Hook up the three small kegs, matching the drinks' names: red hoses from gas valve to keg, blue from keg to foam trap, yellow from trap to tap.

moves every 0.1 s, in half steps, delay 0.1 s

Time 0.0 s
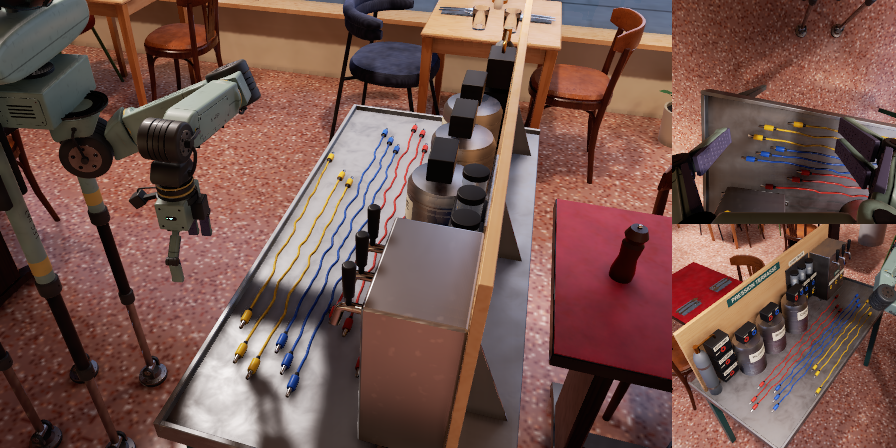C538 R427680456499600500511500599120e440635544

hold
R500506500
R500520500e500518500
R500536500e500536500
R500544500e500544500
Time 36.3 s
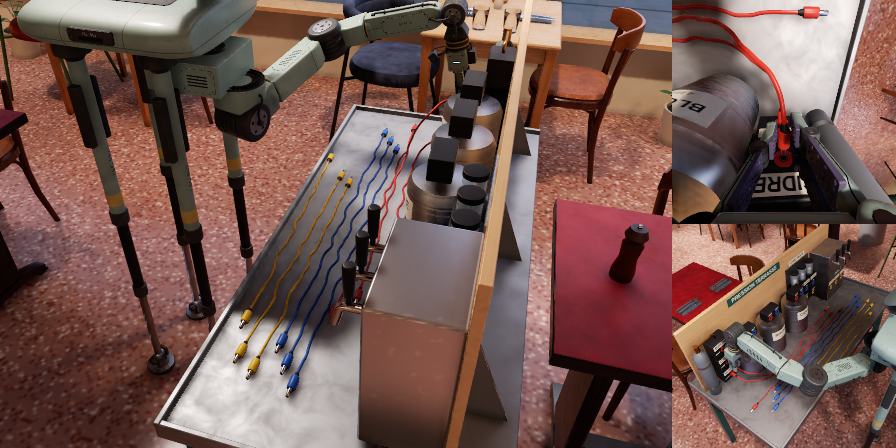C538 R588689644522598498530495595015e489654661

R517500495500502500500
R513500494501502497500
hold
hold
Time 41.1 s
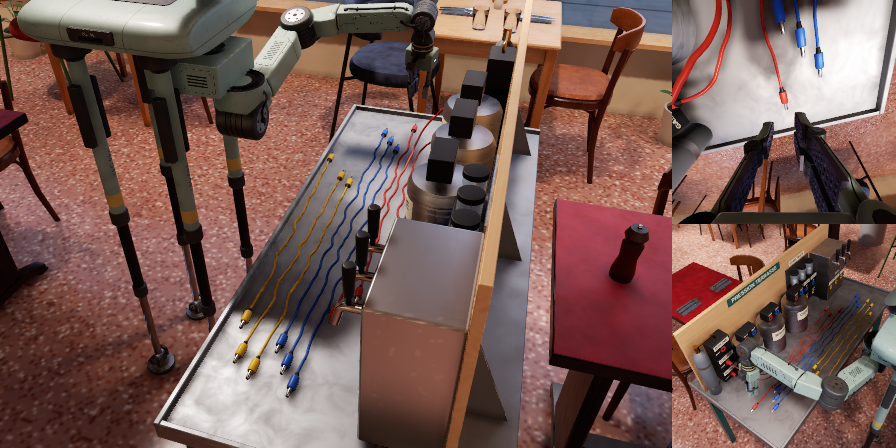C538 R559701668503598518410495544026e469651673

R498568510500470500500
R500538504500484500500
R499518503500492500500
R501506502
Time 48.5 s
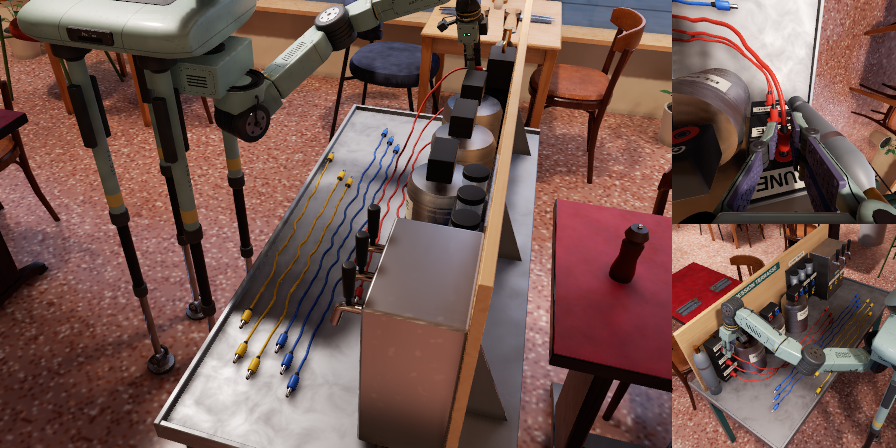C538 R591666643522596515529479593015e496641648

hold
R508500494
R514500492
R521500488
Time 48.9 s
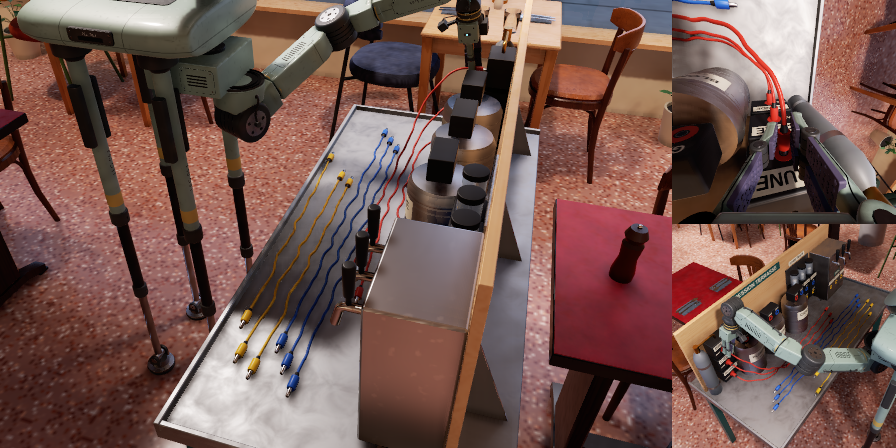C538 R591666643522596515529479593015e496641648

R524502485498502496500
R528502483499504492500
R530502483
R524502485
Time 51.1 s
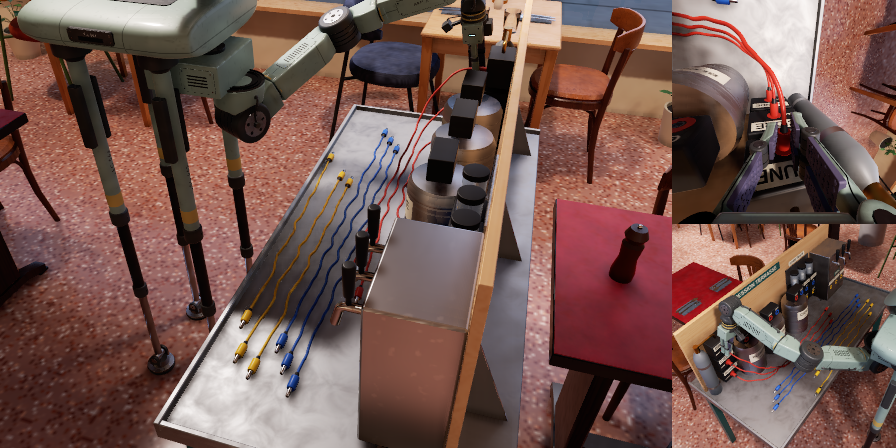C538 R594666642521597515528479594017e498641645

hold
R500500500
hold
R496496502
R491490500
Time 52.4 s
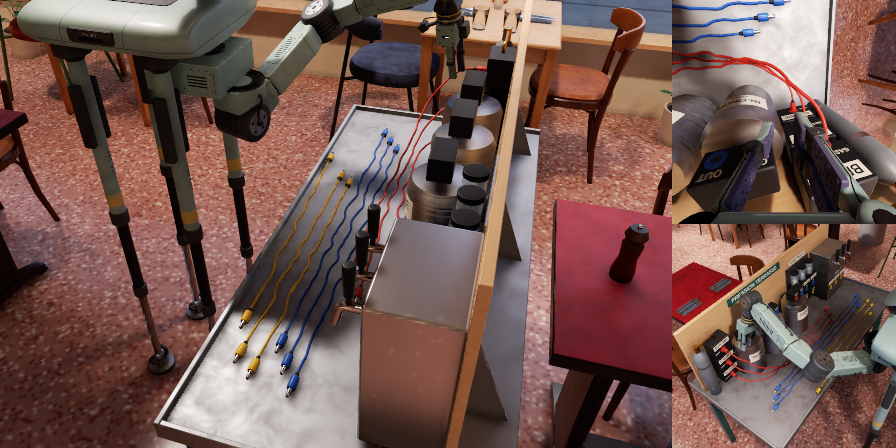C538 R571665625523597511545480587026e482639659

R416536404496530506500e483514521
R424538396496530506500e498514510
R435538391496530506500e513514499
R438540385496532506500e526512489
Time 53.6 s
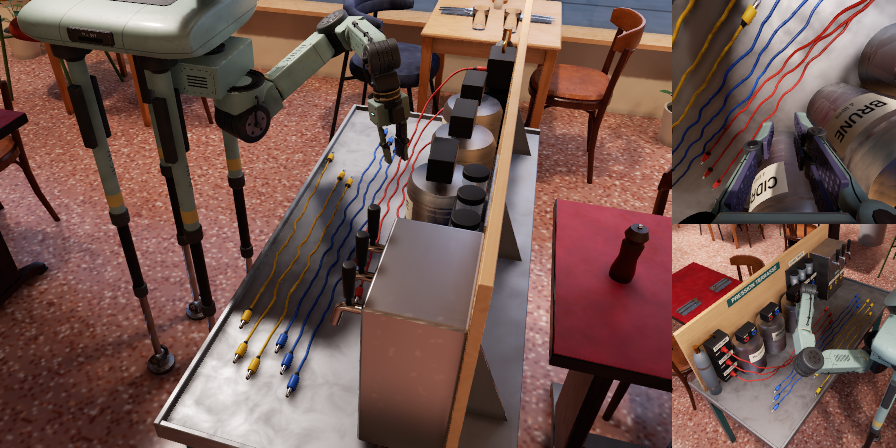C538 R528690554515599493592488536026e504648642

R443538385500532504500e556508410
R443536385500532504500e550506401
R448538383500532504500e546510397
R457538383499532503500e539514391
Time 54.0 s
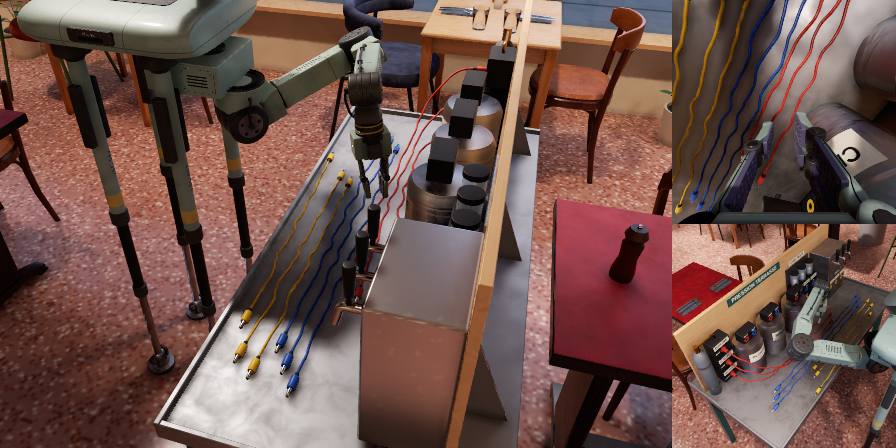C538 R517697531510599491598491516026e513649626

R466536379499532503500e533518383
R477536379500530504500e525522382
R487536377500530504500e516526382
R493534381499530503500e507528388
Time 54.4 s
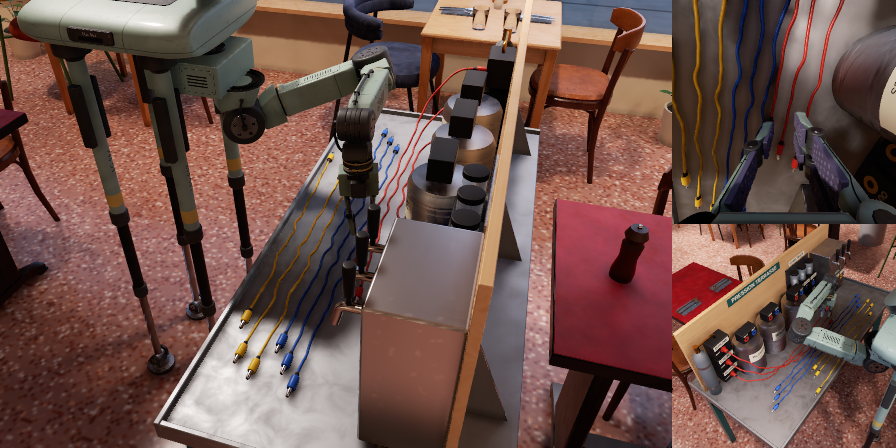C538 R509705505505599490599494492026e520652600

R497526403498524501500e500524410
R497520425498518501500e497520434
R501512454498510501500e497514458
R503506477498506501500e498506481
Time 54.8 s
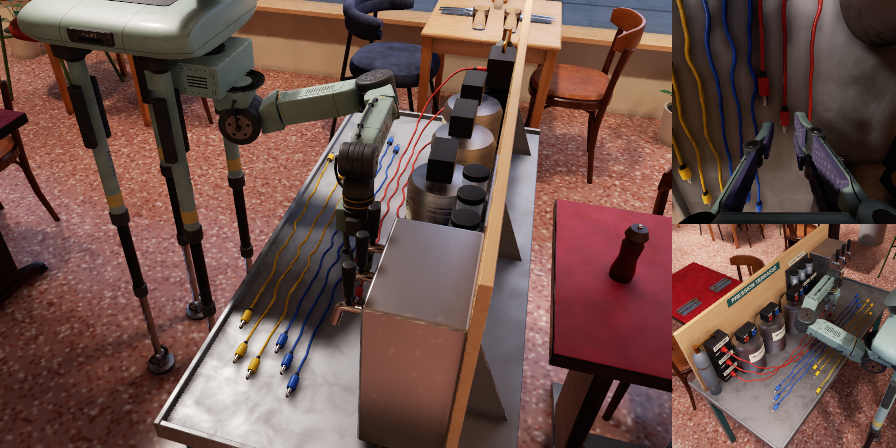C538 R507712484501599490596496473026e520657579

hold
R502500499
hold
R502500499
hold
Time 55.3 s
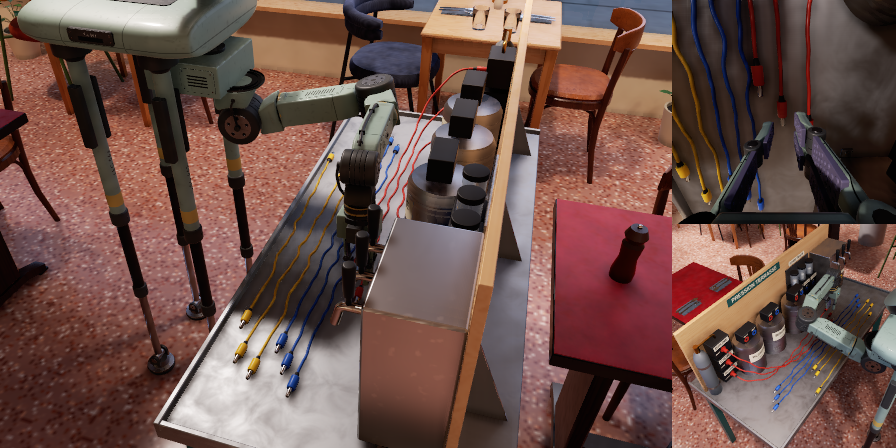C538 R508712481500599489596496471026e520658576

hold
hold
R501508506500498500500
R503520512500496500500
R504540520500492500500
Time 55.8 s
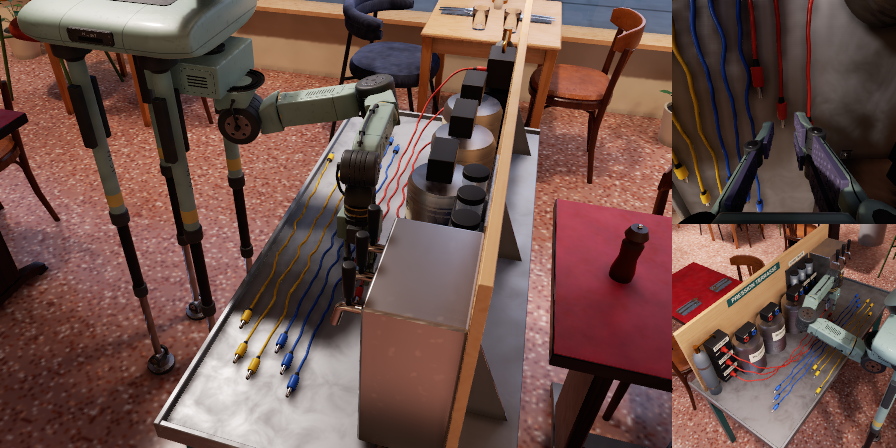C538 R508715482501599489596496472026e521659578

R505554522500490500500
R505554515
R501544506e504518505
R498530501e502506504
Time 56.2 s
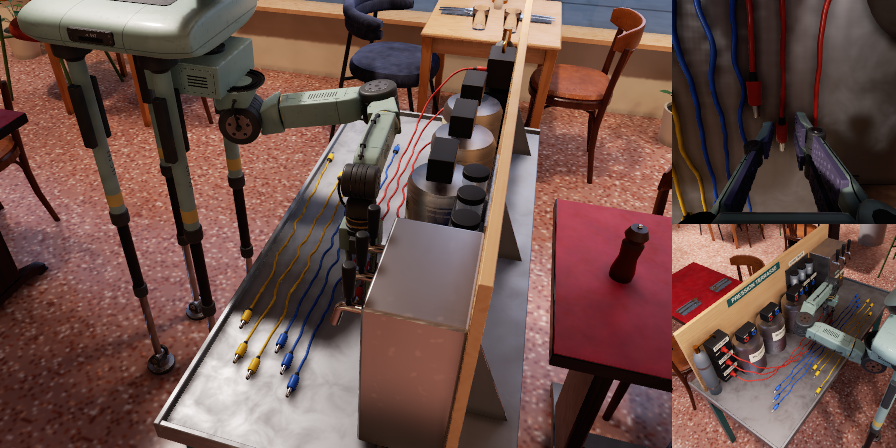C538 R509726485501599489597496477026e522665581

R500514500e500500500
Re500500500
hold
R500502500500500500474
hold
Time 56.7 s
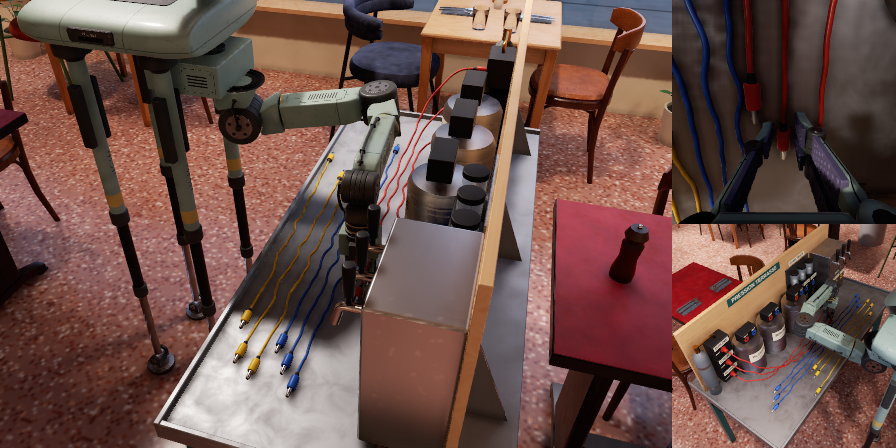C538 R508727485501599489597496476026e522665581

hold
R502502499
hold
hold
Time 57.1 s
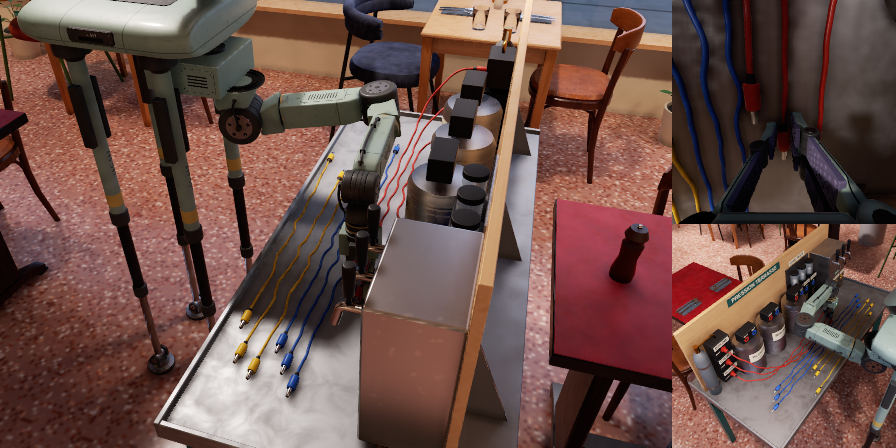C538 R509727485501599489597496476016e522665581

hold
hold
hold
hold
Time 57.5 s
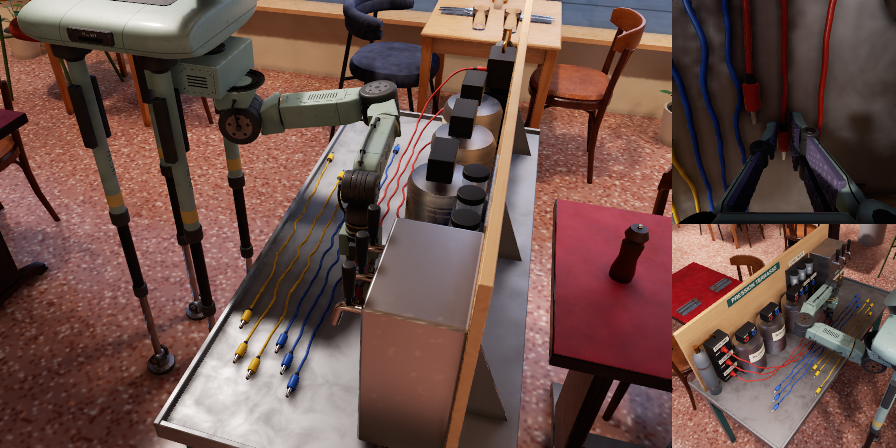C538 R509727485501599489597496476015e522665581

R500498500
R500490500
R499474503500498500500
R498458510500492500500
R494444522500482500500
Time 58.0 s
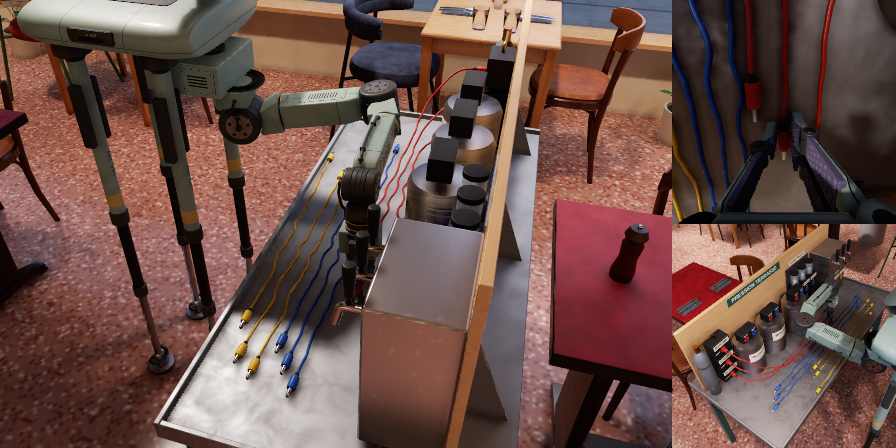C538 R509725485501599489597496477015e522664581

R494434536500474500500e494458531
R496430550500462500500e491448543
R498434560502450499500e488446551
R504434564502446499500e492470552
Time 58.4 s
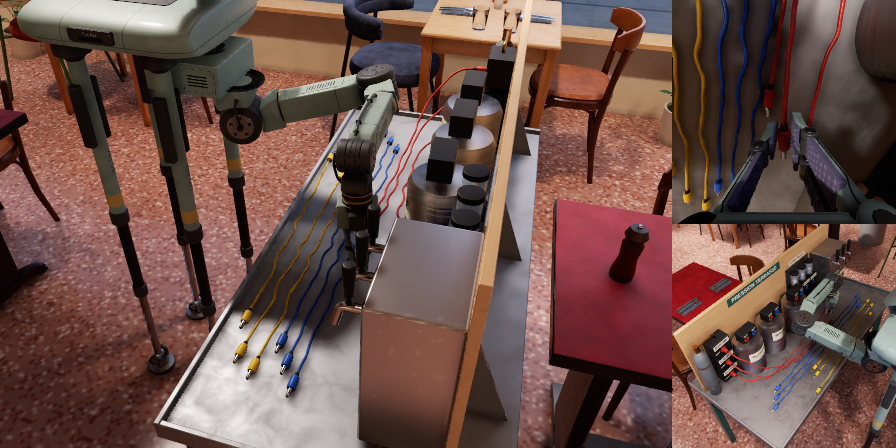C538 R507709494504599489600496502015e520652591

R514434566500444500500e493482553
R526436563500442500500e489476551
R533434560502442499500e482462547
R534434557502442499500e477456543
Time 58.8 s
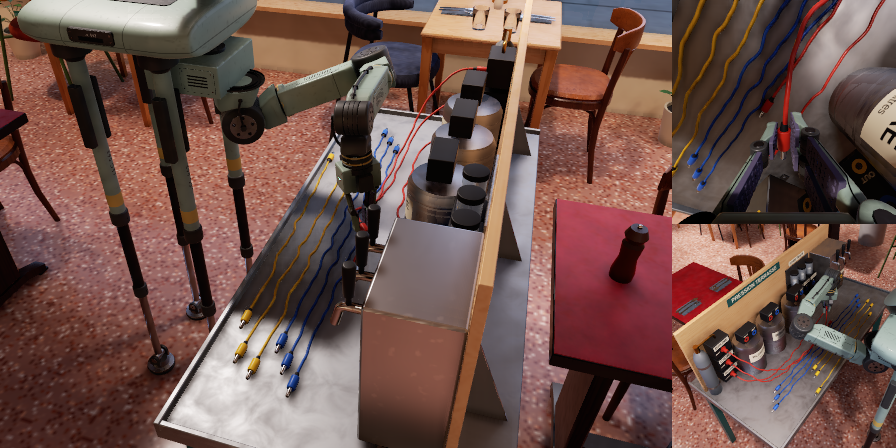C538 R510696507509599491592495539015e519648601

R534436557500444500500e477462543
R534436557500444500500e487484534
R537436558502444499500e487488530
R538438556502444499500e480472529
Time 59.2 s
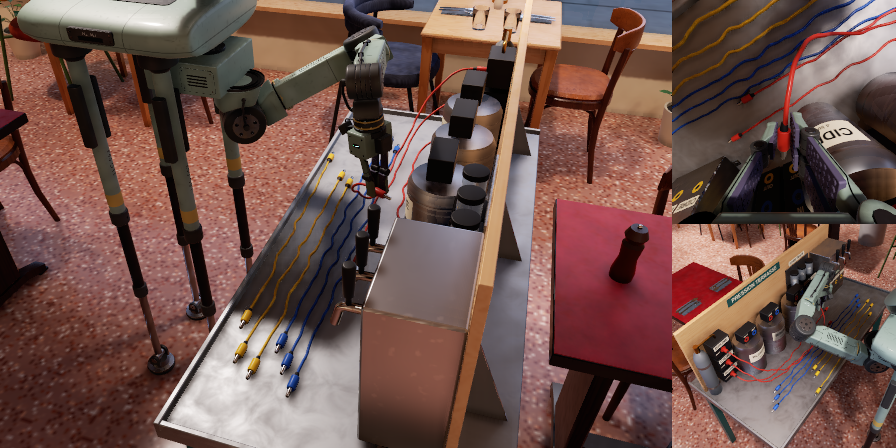C538 R519680521512599496563495578015e514641612

R536440552502448499500e475464527
R539450540502458499500e479470516
R542464525500468500500e486480504
R540480511500482500500e494490496
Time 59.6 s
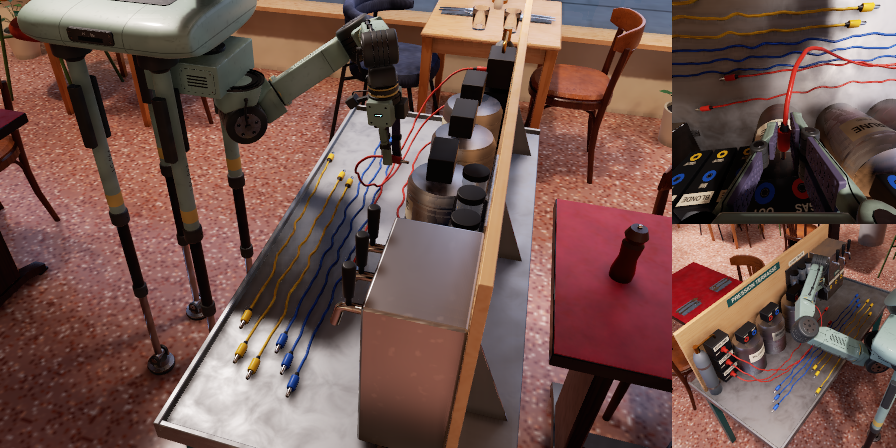C538 R526669531512599501535495594015e510635616

R531490502502492499500
R521496497
R512500497
hold
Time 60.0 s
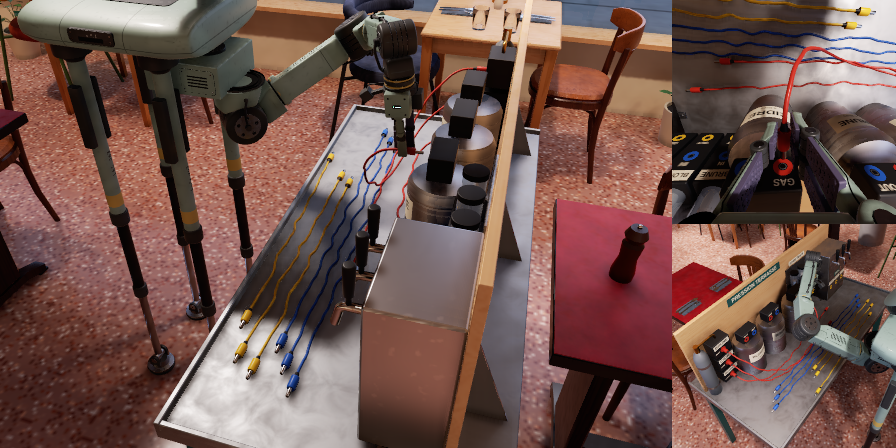C538 R533666532512599503526494596015e509634614

hold
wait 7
R498500501
hold
hold
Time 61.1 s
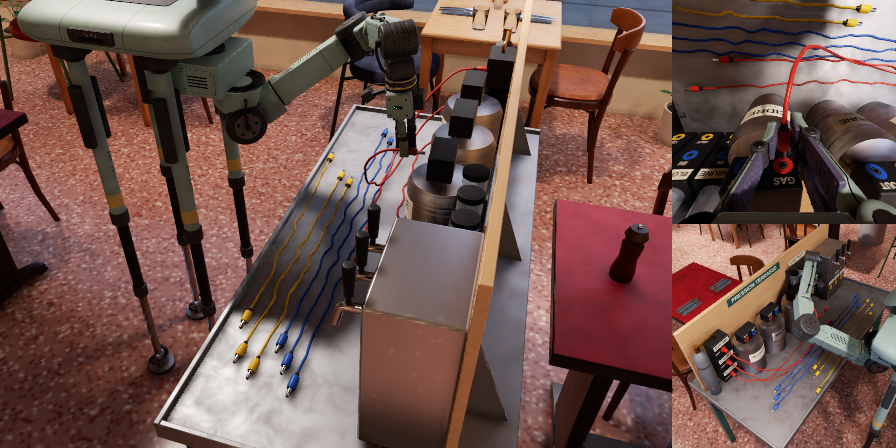C538 R533666532512599503526494596015e509634614

hold
R505500498498500501500
R514500496499500503500
R519502494
R523502492
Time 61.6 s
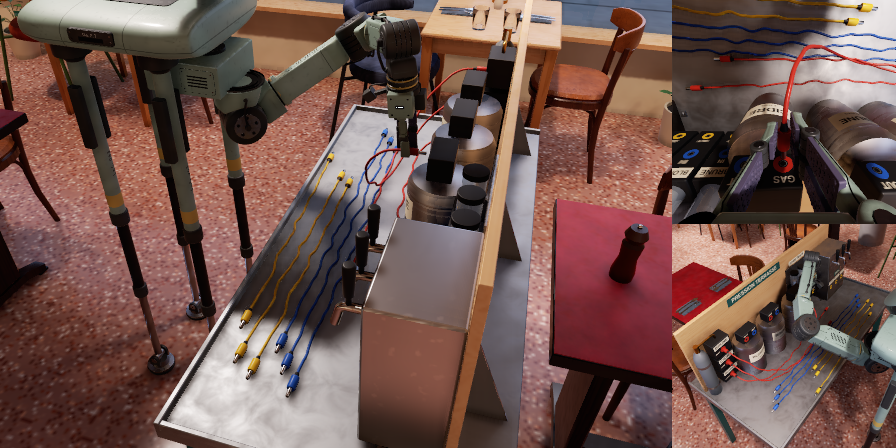C538 R535666532511599502526495596015e510635613

R520500496499500498500
R514500498
R508500499499498498500
R505500498
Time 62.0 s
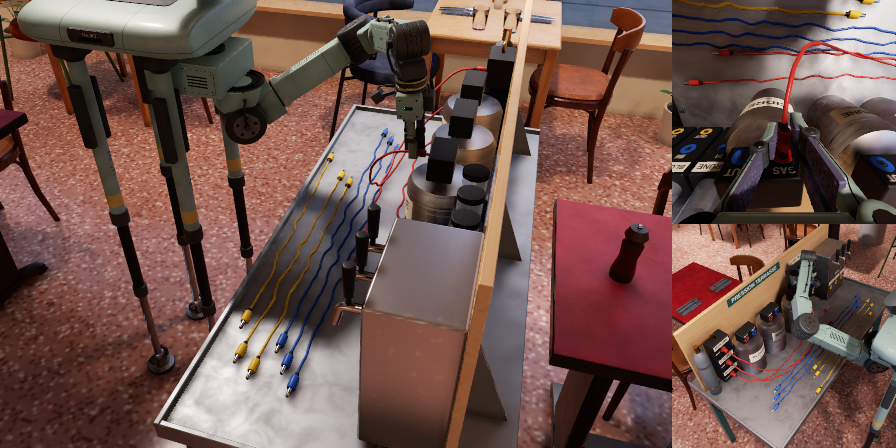C538 R538666530511599502526495596015e511636612

hold
hold
R507500497500496500500
R513500494500492500500
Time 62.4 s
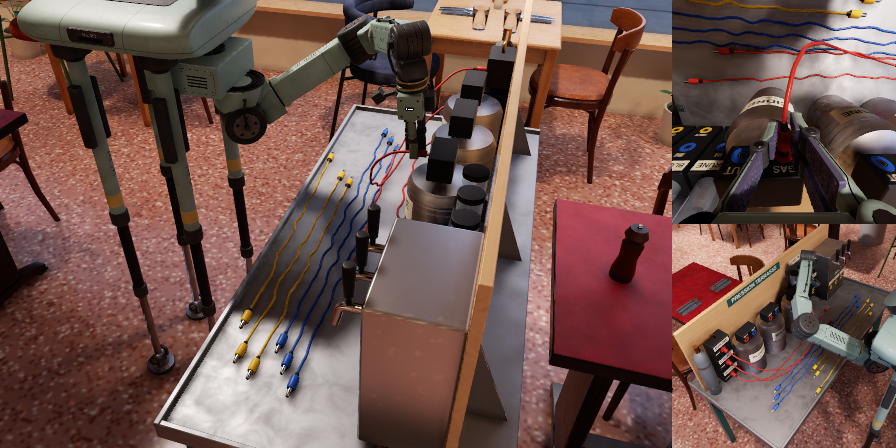C538 R539666530511599502525495597015e511636611

R521496493501492502500
R525492493500494504500
R533490490501496506500e502496475
R537486486501496506500
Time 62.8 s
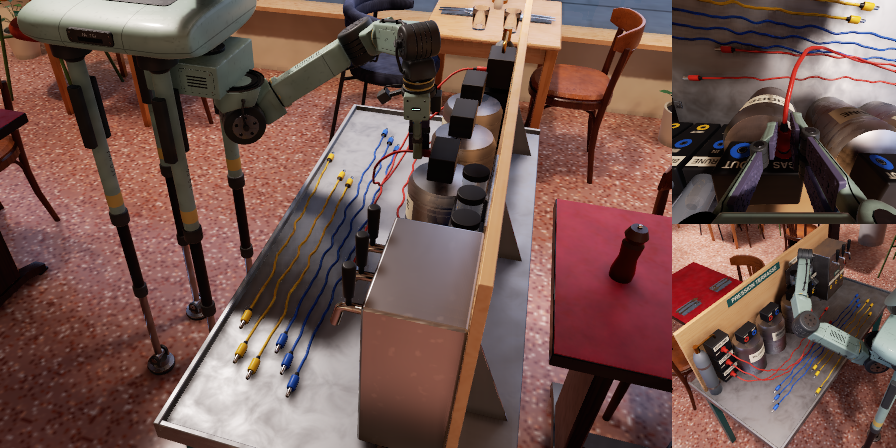C538 R542665530506600504522495597015e512636606

R538486481498496505500
R535486476495498504500
R531488471495506502500
R529492466493512499500
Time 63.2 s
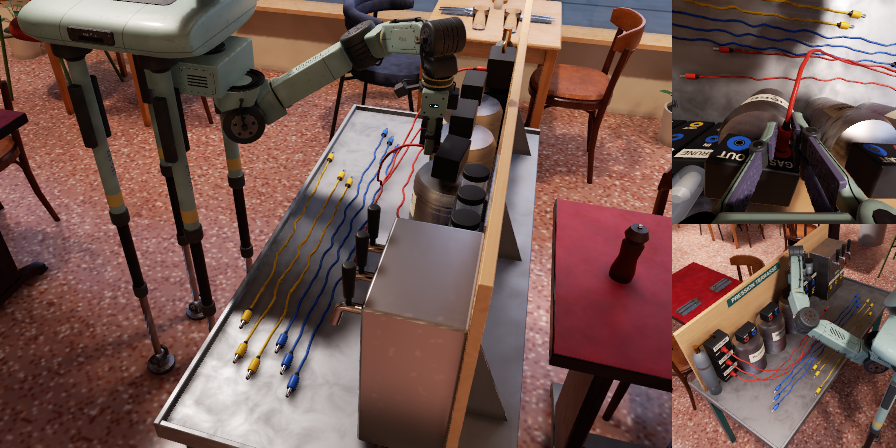C538 R548664531498600508521493597017e513636600

R523496462491510495500
R517498460489506494500
hold
hold
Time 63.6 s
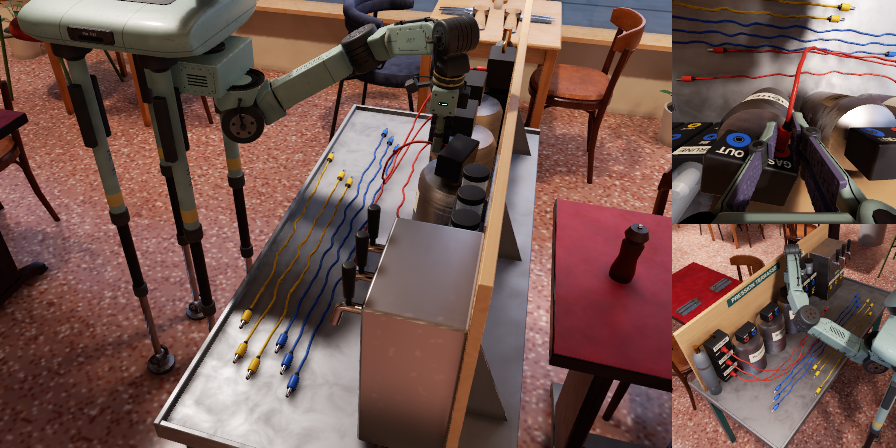C538 R552663531498600510527491596017e513637597

R498502461489494494500
R491502465489490496500
R482504469490492491500
R476508471488496488500e493492529
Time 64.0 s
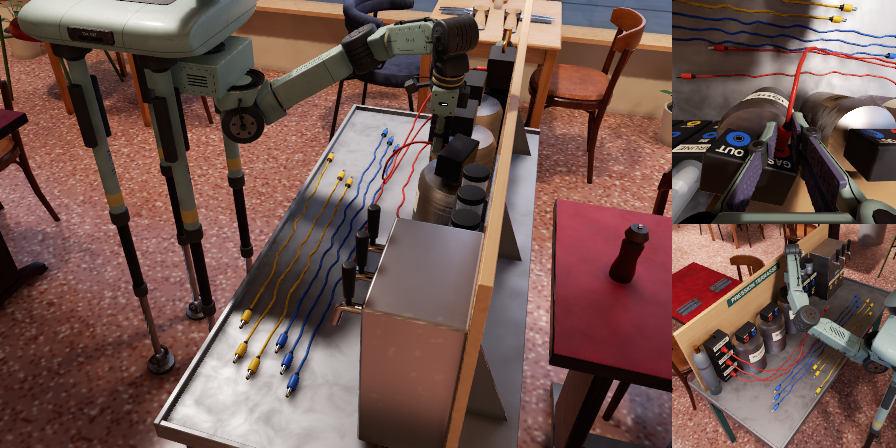C538 R551663531498600509524491597017e513637598

R473510475488500488500e493492534
R478512479488502488500
R480512485491502489500
R482512488493504490500
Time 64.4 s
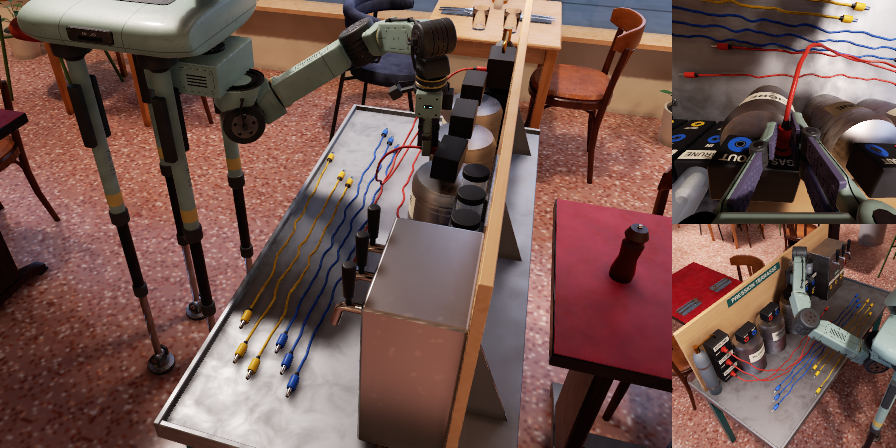C538 R544665530507600505521494597016e512635607

R486508493495508493500
R489504496497510497500
hold
R495500493498506501500
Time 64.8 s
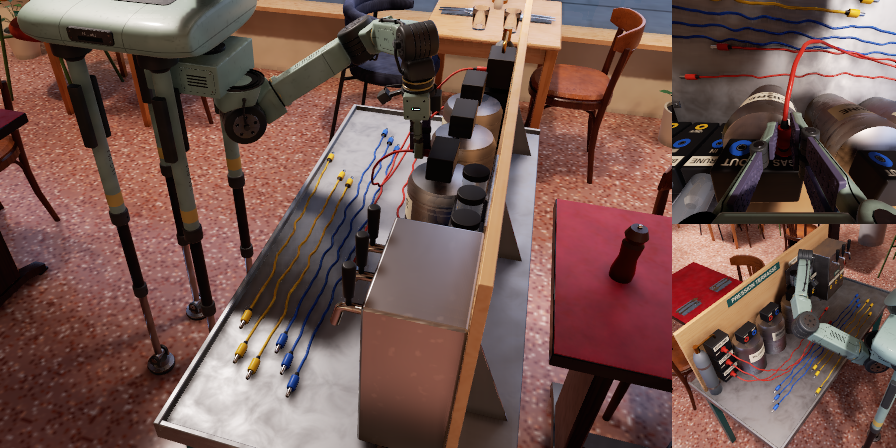C538 R541666530510599503524494597015e511635610

hold
hold
R498500495
R500500496498502501510
hold
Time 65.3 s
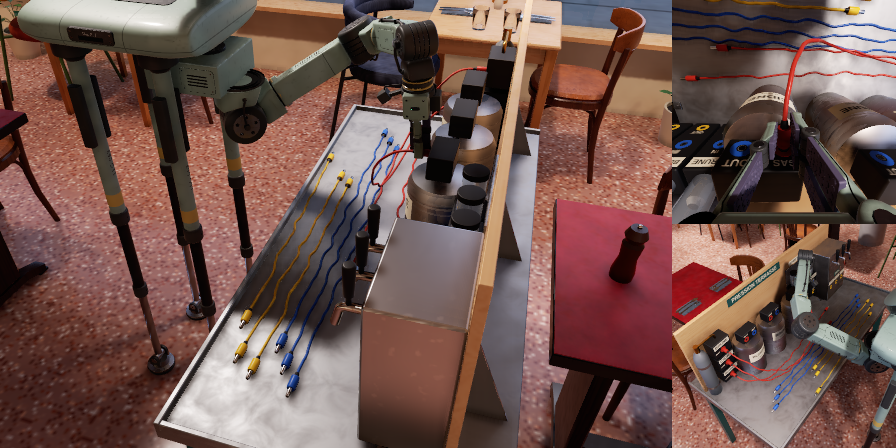C538 R541666531510599503525495597015e511636610

hold
R499500498500502500500
R498500501
R493502503502498504500
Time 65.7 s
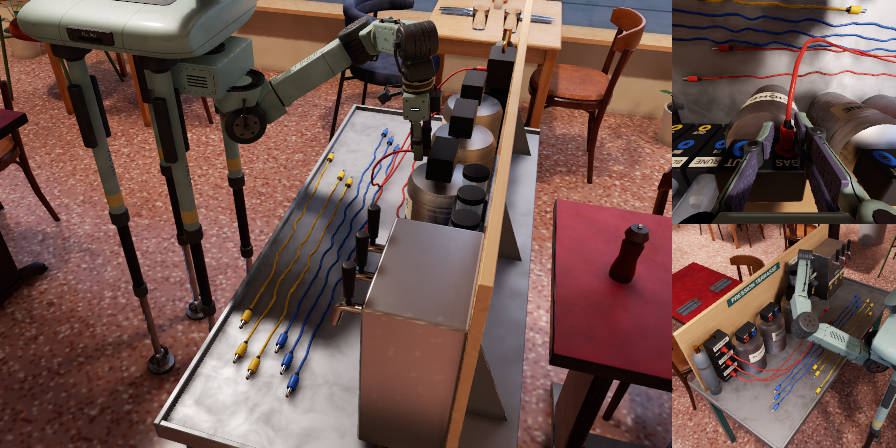C538 R541666530510599502526495596025e511636610

R487504506502496510500
R485506505503496512500
R485506505503494512500
hold
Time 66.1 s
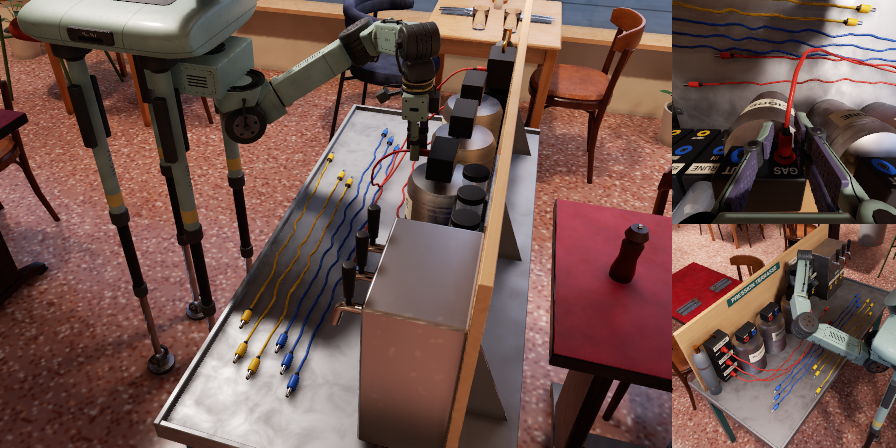C538 R539667531505600504524495597025e512636610

R496502502
hold
R500500500500500500475
hold
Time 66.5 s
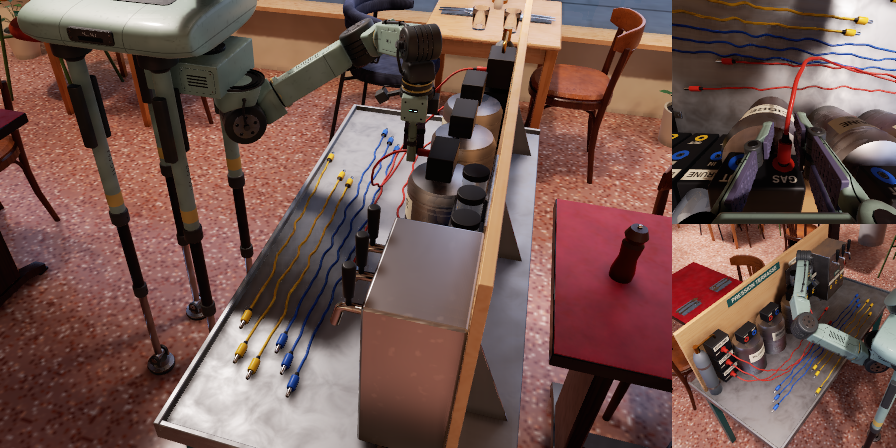C538 R538668531501600505523495597025e512637610

hold
hold
hold
hold
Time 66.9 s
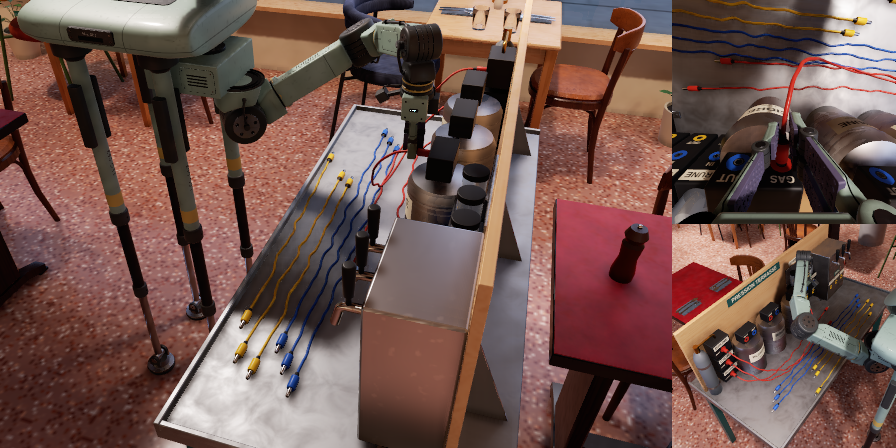C538 R538668532501600505522495597012e512637610

hold
hold
hold
hold
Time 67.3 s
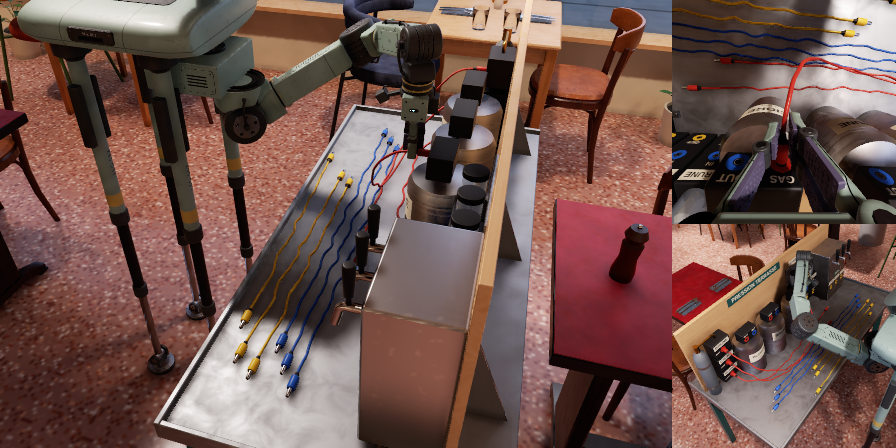C538 R538668532501600505522494597011e512637610

R503500492498496501500
R509498490498490501500e497494493
R518494486499492503500e498494481
R528490483500496504500e503498472
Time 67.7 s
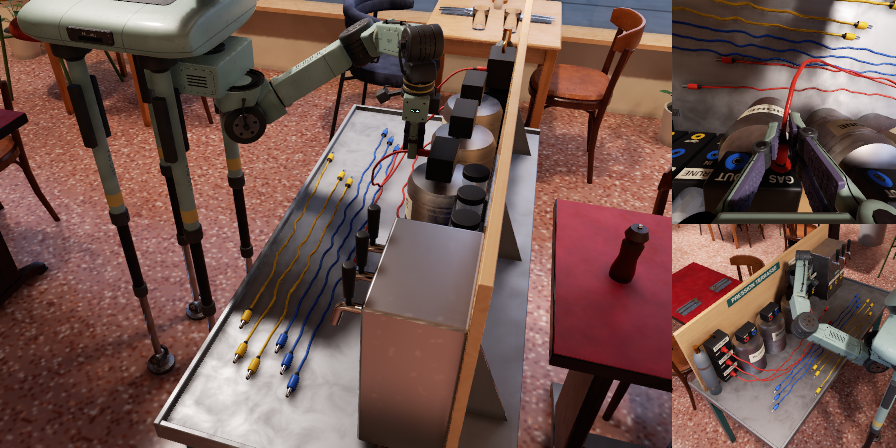C538 R538667531499600506518494598011e512636608

R533488485501496506500
R535486480499498507500
R533488475497502508500
R533488470496504506500e498492460
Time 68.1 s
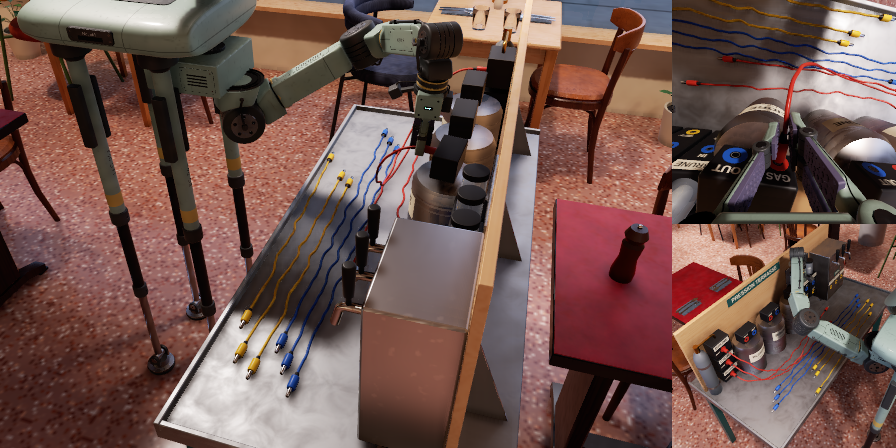C538 R543665532493599509516492598011e513636603

R533492466492510501500e496490467
R532496460489516496500e499498472
R525502456489512494500e501502478
R517506453e502502484
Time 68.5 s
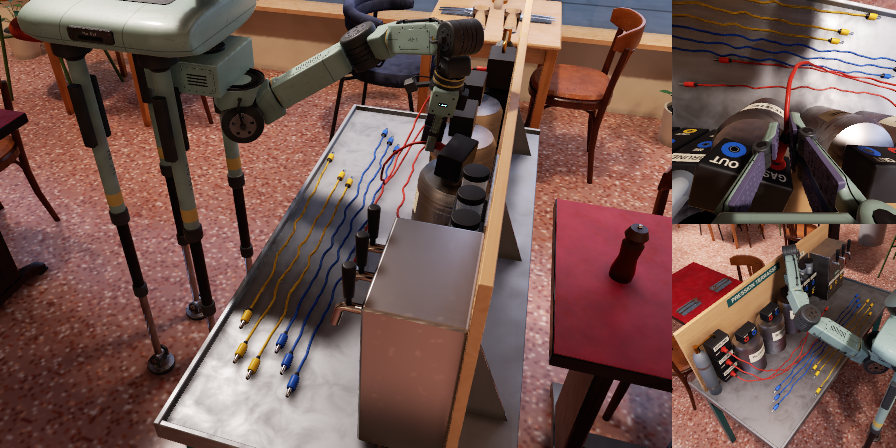C538 R549663533489599511522491597010e513635597

R503506492500500500500e500500500 B500500500
R500506491e500500500
R504506489500500500500e501508493
Re507512490
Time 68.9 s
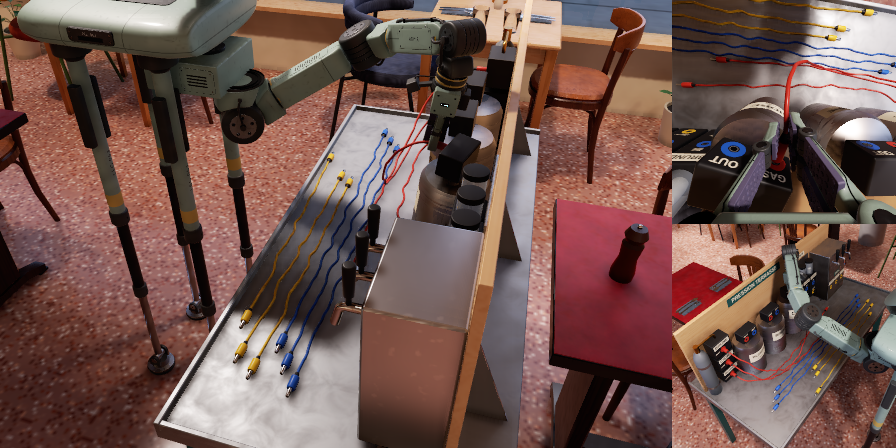C538 R549663533489599513522490597010e512634597

Re507512495
R504504489e492486497
hold
R502502495
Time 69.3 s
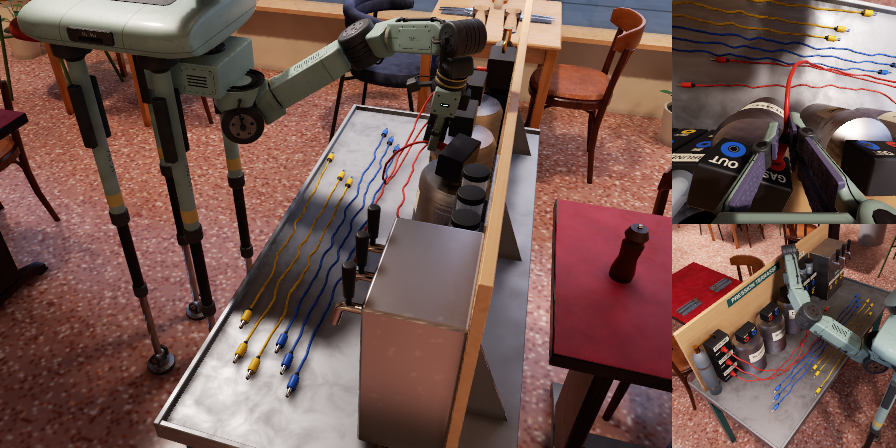C538 R549663533488599513522490597010e511633597

hold
R501502497
R501502497
R501500497
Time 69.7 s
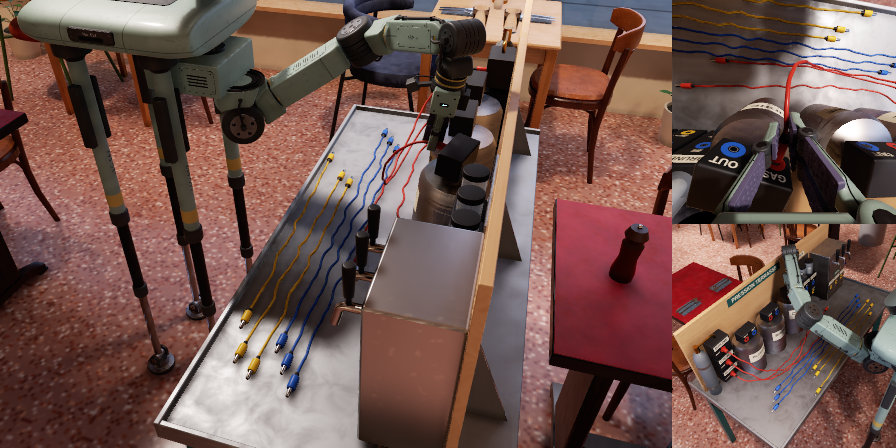C538 R549664533489599513522490597010e511632598

R503500497
R501500497
hold
R500500496
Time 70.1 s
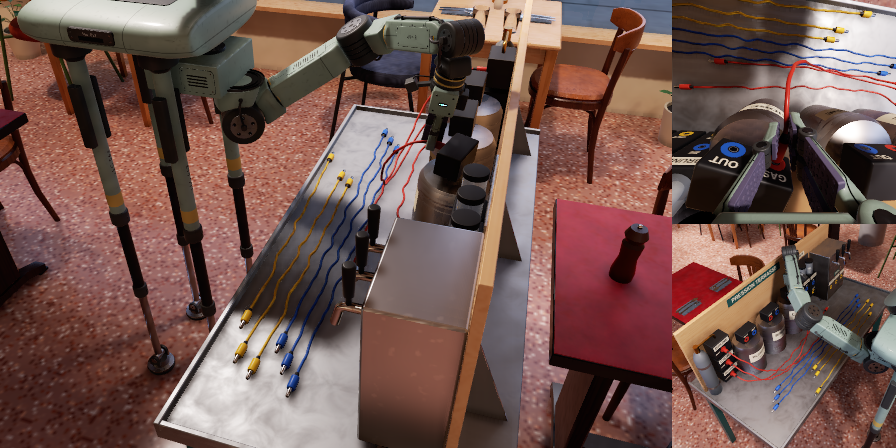C538 R548664534488599513522490597010e510632600

R498500496497500497500
R497502499496500495500
R494504501496500495500
R492506501495500493500
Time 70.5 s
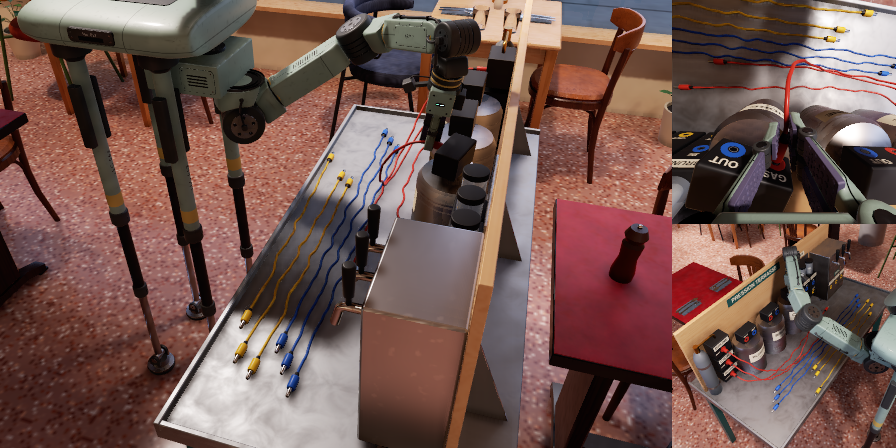C538 R547665535490599512522491597010e510632603

R492506501493500494500
R492506501493500494500
R491506500495500493500
R492504497496500495500e504512518
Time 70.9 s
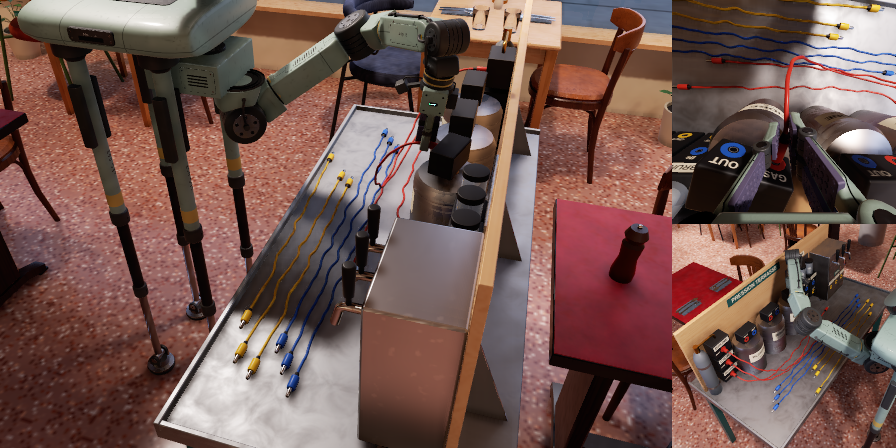C538 R545666537493599509522493597010e509631608

R496502495496502495500e509518511
R498502495e508514508
hold
hold
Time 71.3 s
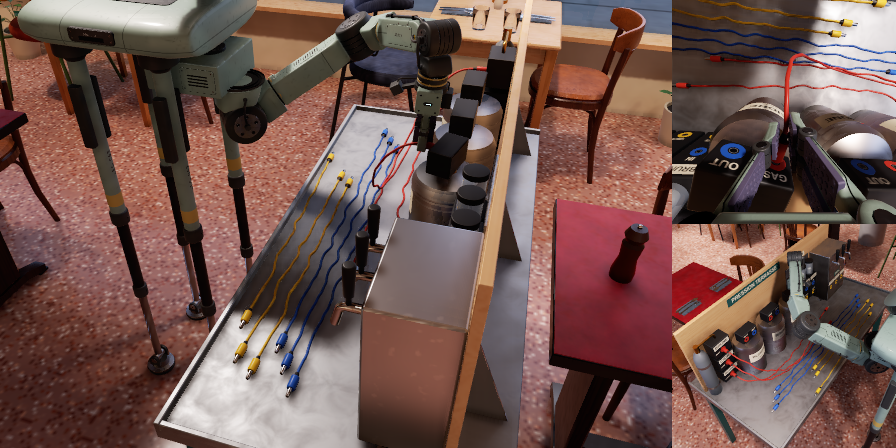C538 R544667538496600507521494598010e510634612

hold
R500500500500500500500
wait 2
R499500498
R499500498500500500521
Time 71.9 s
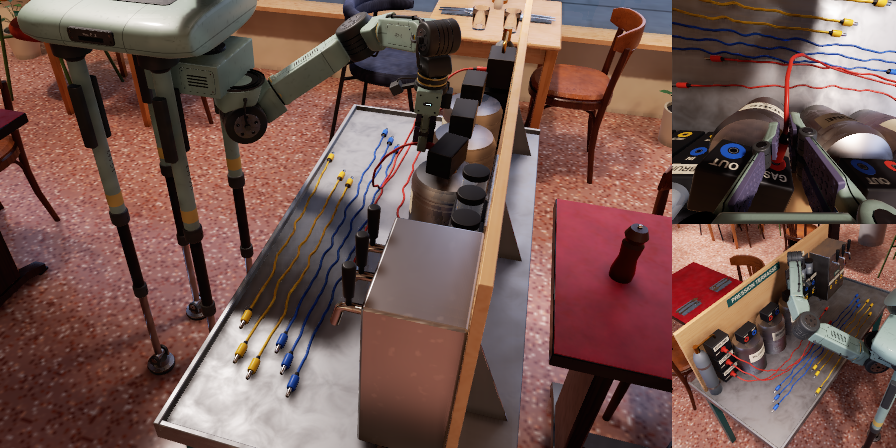C538 R544667538496600507521494598010e510634612

hold
hold
hold
hold
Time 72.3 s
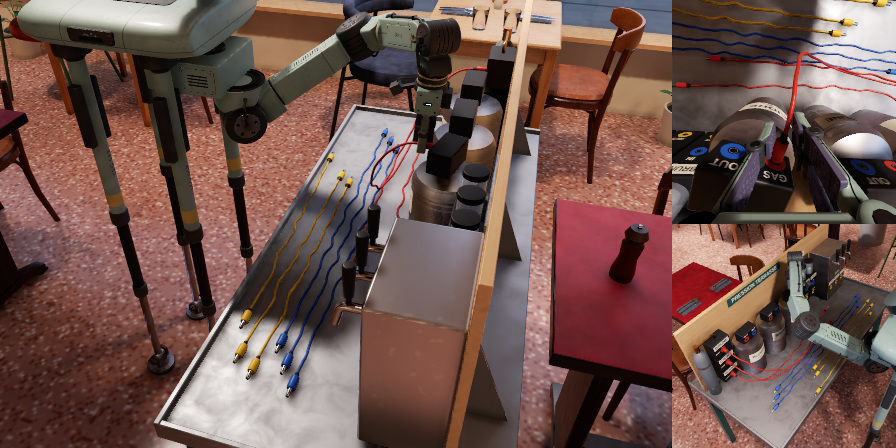C538 R544667538496600507521494598025e510634612

hold
R502500499499504498500
R503500497496514495500
R505500496495526489497
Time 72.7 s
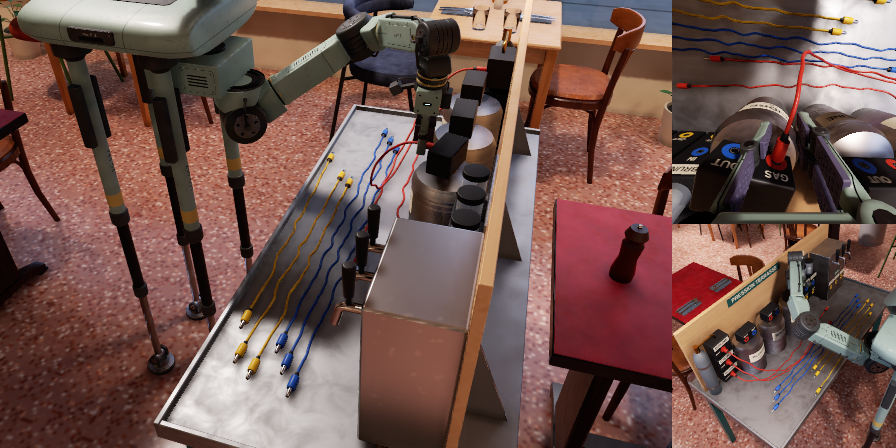C538 R544667538498600506526495596032e510634612

R510498498494536485500
R513496499493540484497
R510498498494534485500e495504524
R506498499496522491500
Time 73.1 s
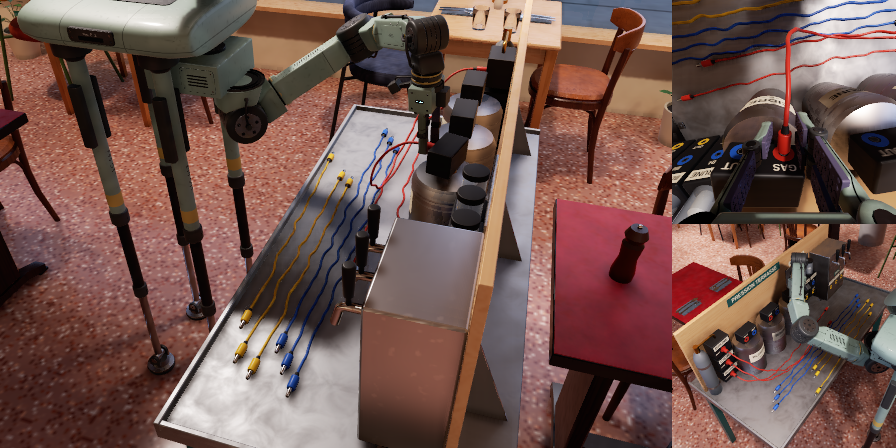C538 R546667537511599500550495587028e510636617

hold
hold
R500500500498500501500
R500500500
